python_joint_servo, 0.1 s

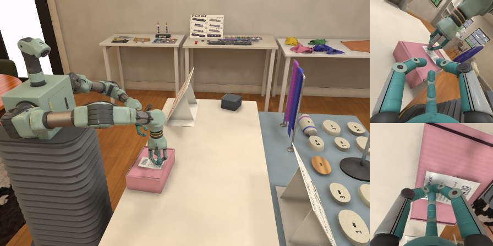R joints 102 6 -124 75 -89 74 60, 557 -25 95, 1 0 -100, -94 35 -1, 0, tips 0 -5 146, 6 5 146, -6 5 146. L joints 21 64 -43 121 -67 17 -83, 459 157 155, 51 -84 -18, -19 -32 93, 24, tips 0 20 147, 17 -10 146, -18 -10 147. Torso joints 344. Base. Camera 843 -1144 942, -12 87 -48, 99 13 -2
right.servo_j([1.782, 0.112, -2.157, 1.315, -1.556, 1.288, 1.052])
right.gripper.move(0.000)
right.move_thumb(0.000, -0.005, 0.146)
right.move_index(0.006, 0.005, 0.146)
right.move_middle(-0.006, 0.005, 0.146)
left.servo_j([0.368, 1.116, -0.749, 2.114, -1.161, 0.291, -1.457])
left.gripper.move(0.024)
left.move_thumb(0.000, 0.020, 0.147)
left.move_index(0.017, -0.010, 0.146)
left.move_middle(-0.018, -0.010, 0.147)
torso.move(0.344)
base.move(0.000, 0.000, 0.000)

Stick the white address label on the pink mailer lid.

right.servo_j([1.813, 0.125, -2.151, 1.383, -1.559, 1.289, 1.097])
right.gripper.move(0.001)
right.move_thumb(0.000, 0.005, 0.141)
right.move_index(-0.007, -0.003, 0.138)
right.move_middle(0.007, -0.004, 0.138)
left.servo_j([0.368, 1.120, -0.748, 2.118, -1.160, 0.288, -1.454])
